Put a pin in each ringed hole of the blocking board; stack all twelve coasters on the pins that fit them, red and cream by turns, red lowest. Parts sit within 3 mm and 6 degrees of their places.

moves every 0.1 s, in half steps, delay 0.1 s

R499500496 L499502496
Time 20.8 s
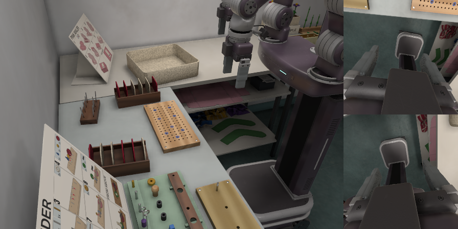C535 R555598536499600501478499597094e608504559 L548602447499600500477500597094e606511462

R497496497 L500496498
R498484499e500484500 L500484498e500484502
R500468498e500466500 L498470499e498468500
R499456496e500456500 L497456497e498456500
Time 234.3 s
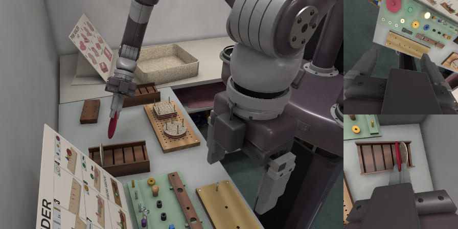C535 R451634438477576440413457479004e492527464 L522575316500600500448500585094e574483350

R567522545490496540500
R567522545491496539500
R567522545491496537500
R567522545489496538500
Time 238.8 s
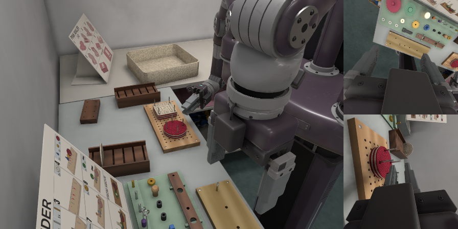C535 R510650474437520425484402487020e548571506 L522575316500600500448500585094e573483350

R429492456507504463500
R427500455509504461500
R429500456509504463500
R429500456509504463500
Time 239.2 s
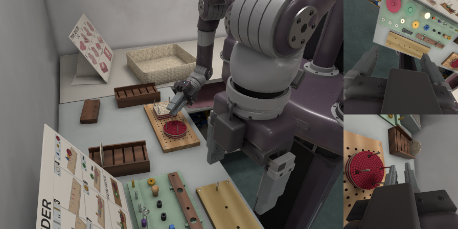C535 R495647465443541428459411482020e532556500 L522575316500600500448500585094e574483350

R427500455509506461500
R427500455509506463500
R427498455509506463500
R429498456509506463500
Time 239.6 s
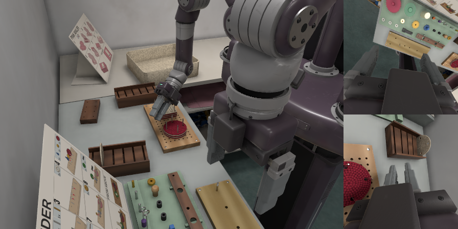C535 R480648456455559433436427478020e514545487 L522575316500600500448500585094e574483350

R429496456507506463500
R429496456507506461500
R427496455509504461500
R427496455509504463500
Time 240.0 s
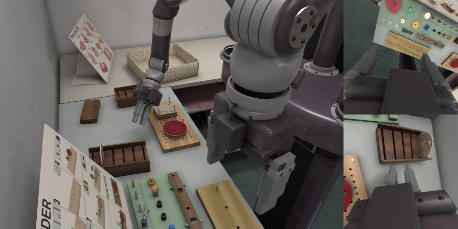C535 R468647448469572438420445477020e499538474 L522575316500600500448500585094e574483350

R428496454509506463500
R431496456509506463500
R431494456507506463500
R433494457506504466500
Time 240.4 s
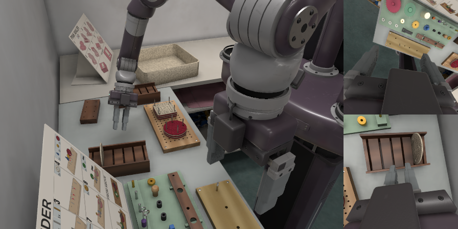C535 R451647437492583445406475476020e485537462 L522575316500600500448500585094e574483350

R441494461506504467500
R458494474506504476500
R478496487503504487500
R491498496501502496500
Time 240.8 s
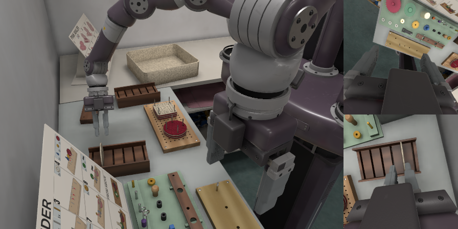C535 R439646430509586449403496477020e477543455 L522575316500600500448500585094e574483350

hold
R502498501
hold
R502500501
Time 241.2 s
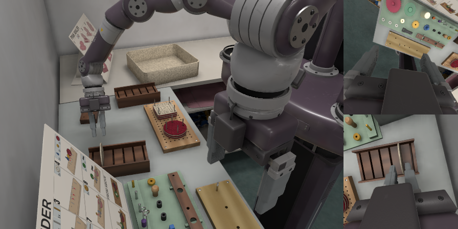C535 R437646429511586450402500478020e476544454 L522575316500600500448500585094e574483350

R502504500
R502510500
R501526496
R502540493
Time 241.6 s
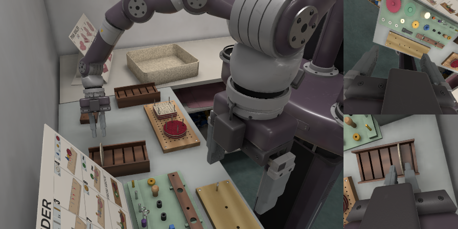C535 R437647428511586450402500478020e476545454 L522575316500600500448500585094e574483350

R504548491
R504546493
R505534495
R501516498
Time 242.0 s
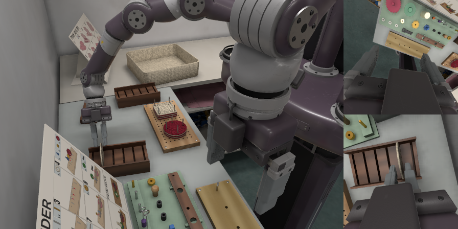C535 R438656426512586450402501478020e475553453 L522575316500600500448500585094e574483350

R502506500
hold
hold
R500498502500500500480
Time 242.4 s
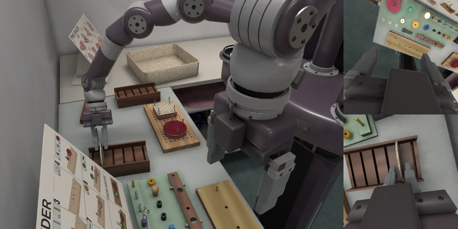C535 R438659426511586450402500478020e475555452 L522575316500600500448500585094e574483350

hold
hold
hold
R502498501
R502490501
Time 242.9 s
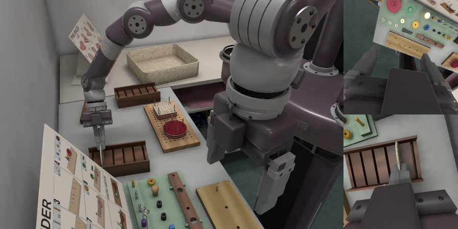C535 R438659426511586450402500478004e475555452 L522575316500600500448500585094e574483350

R502478501
R500452502
R503430503
R508426506499500502500
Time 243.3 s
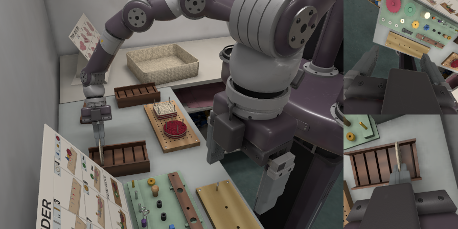C535 R438652426511586450402500479004e475550452 L522575316500600500448500585094e574483350

R513440509497500505500e518446506
R526466520494498516500e527458516
R541492531492498525500
R552506541491498531500
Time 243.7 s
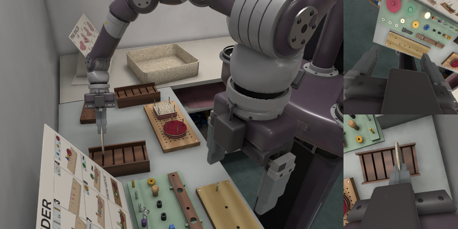C535 R442642428504585448403491478004e479538454 L522575316500600500448500585094e574483350

R555510544492498535500
R556510543493496537500
R558510543491496537500
R558510543491496537500
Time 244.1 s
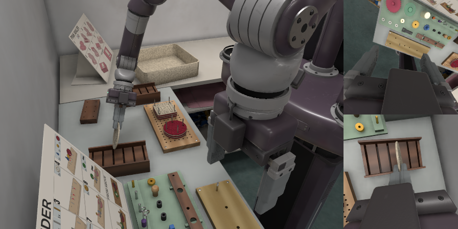C535 R453644436484580442409466478004e488534462 L522575316500600500448500585094e574483350

R556510541491496537500
R556508541491496537500
R556508541489496538500
R558508541489496538500
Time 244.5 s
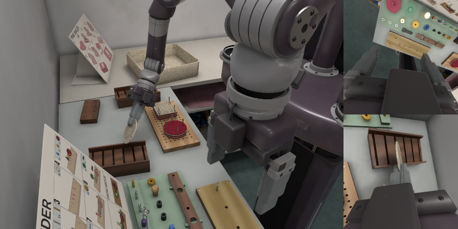C535 R464646444465569436421441480004e499538473 L522575316500600500448500585094e574483350

R558508541491496537500
R558508541490496535500
R558508541490496535500
R558506543491496537500
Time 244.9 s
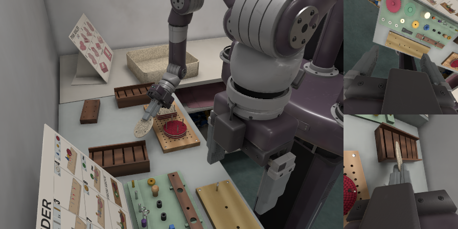C535 R476647453450552431440421484004e511547485 L522575316500600500448500585094e574483350

R558506543491496537500
R558506541489496536500
R558506541489496536500
R560506542489496536500
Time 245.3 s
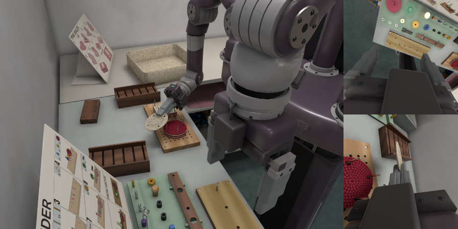C535 R488648461440532427464407489004e525560497 L522575316500600500448500585094e574483350

R562506542491496537500
R557510539492496535500
R553516536491496531500
R537518526493498522500
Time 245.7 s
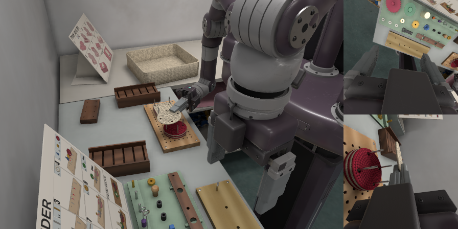C535 R500650469436510424489401495004e539574504 L522575316500600500448500585094e574483350

R522518515495498512500
R508512508499498504500
R503506503
hold
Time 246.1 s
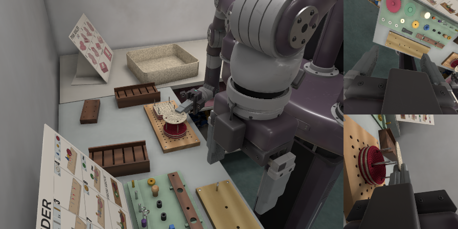C535 R504652472436503424498400498004e544584504 L522575316500600500448500585094e574483350

hold
R500502502500500498500
R502504501501500498500
R502508500503500495500
R502512500505502495500
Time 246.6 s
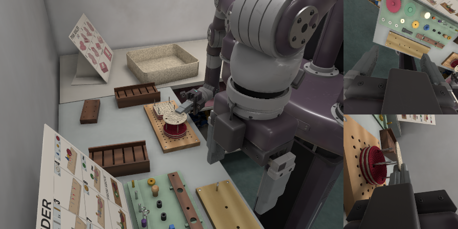C535 R505653472436504424497400497004e544584504 L522575316500600500448500585094e574483350

R502516500
R500520502501500498500
R500524502505500495500
R500528502508500492500
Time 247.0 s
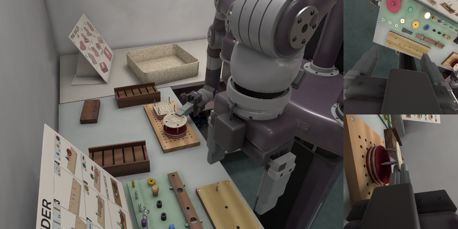C535 R505657471436508424494400495004e544585504 L522575316500600500448500585094e574483350

R500524502511500493500
R500516502509500494500
hold
hold
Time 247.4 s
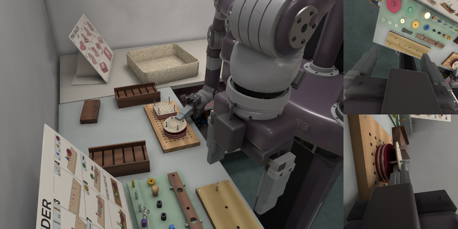C535 R505661471436516425489401489004e544585503 L522575316500600500448500585094e574483350

hold
R500500502500500500511
hold
hold
hold
